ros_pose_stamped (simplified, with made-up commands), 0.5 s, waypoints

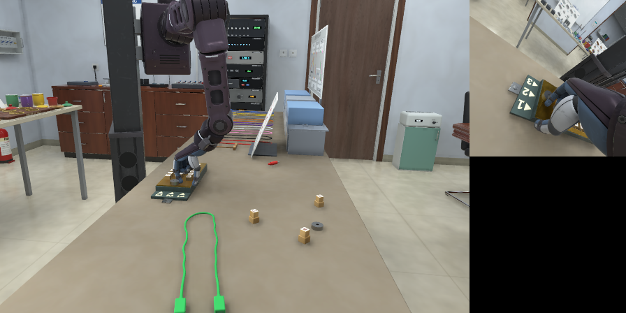R 47 -387 39, 0 0 -100, -78 63 0, 19, tips 12 16 104, 12 58 105, 5 37 62, -8 34 55, -18 33 50. Base. Camera -74 -1239 359, 28 92 -28, 96 -29 1
pose: {position: {x: 0.0475, y: -0.3873, z: 0.0387}, orientation: {x: -0.432, y: 0.902, z: 0.001, w: 0.000}}
gripper: {position: 0.0190}
thumb: {thumb_x: 0.0124, thumb_y: 0.0159, thumb_z: 0.1044}
index: {index_x: 0.0123, index_y: 0.0582, index_z: 0.1045}
middle: {middle_x: 0.0055, middle_y: 0.0368, middle_z: 0.0622}
ring: {ring_x: -0.0083, ring_y: 0.0335, ring_z: 0.0555}
little: {little_x: -0.0182, little_y: 0.0332, little_z: 0.0495}
base: {forward: 0.0000, left: 0.0000, turn_left: 0.000}

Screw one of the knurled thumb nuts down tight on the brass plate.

pose: {position: {x: 0.0294, y: -0.3922, z: 0.0384}, orientation: {x: -0.433, y: 0.901, z: 0.001, w: 0.000}}
gripper: {position: 0.0250}
thumb: {thumb_x: 0.0124, thumb_y: 0.0158, thumb_z: 0.1044}
index: {index_x: 0.0134, index_y: 0.0716, index_z: 0.1061}
middle: {middle_x: 0.0054, middle_y: 0.0368, middle_z: 0.0618}
little: {little_x: -0.0182, little_y: 0.0334, little_z: 0.0492}
base: {forward: -0.0001, left: 0.0002, turn_left: 0.000}
